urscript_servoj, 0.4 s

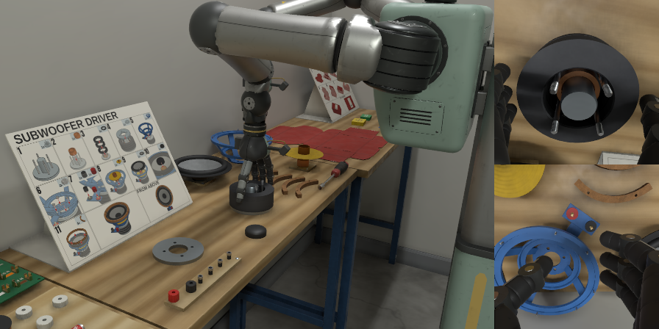R joints 118 34 -130 90 -67 23 48, 588 -273 1022, -1 0 -100, -6 100 0, 48, tips 0 -34 145, 23 32 147, 0 32 147, -23 32 147. L joints 97 9 -114 100 -67 3 95, 459 3 907, 0 1 -100, -7 100 1, 126, tips 0 76 144, 23 -73 147, 0 -74 146, -23 -73 147. Torso joints 783. Base. Camera -92 1073 1380, 44 -84 -32, -88 -48 3
servoj([2.0537, 0.5995, -2.2675, 1.5625, -1.1665, 0.3990, 0.8452]) # right
rq_move(158) # right
set_thumb([0.000, -0.034, 0.145]) # right
set_index([0.023, 0.032, 0.147]) # right
set_middle([0.000, 0.032, 0.147]) # right
set_ring([-0.023, 0.032, 0.147]) # right
servoj([1.6960, 0.1487, -1.9826, 1.7473, -1.1722, 0.0526, 1.6510]) # left
rq_move(0) # left
set_thumb([0.000, 0.076, 0.144]) # left
set_index([0.023, -0.073, 0.147]) # left
set_middle([0.000, -0.074, 0.146]) # left
set_ring([-0.023, -0.073, 0.147]) # left
set_torso([0.783])
set_base([0.000, 0.000, 0.0000])

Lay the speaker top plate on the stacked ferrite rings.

set_index([0.023, 0.031, 0.146]) # right
set_middle([0.000, 0.031, 0.146]) # right
set_ring([-0.023, 0.031, 0.146]) # right
servoj([1.7229, 0.1598, -1.9584, 1.7694, -1.1955, 0.0751, 1.6618]) # left
set_thumb([0.000, 0.077, 0.144]) # left
set_index([0.023, -0.074, 0.147]) # left
set_ring([-0.023, -0.074, 0.147]) # left
set_base([0.000, 0.000, 0.0002])
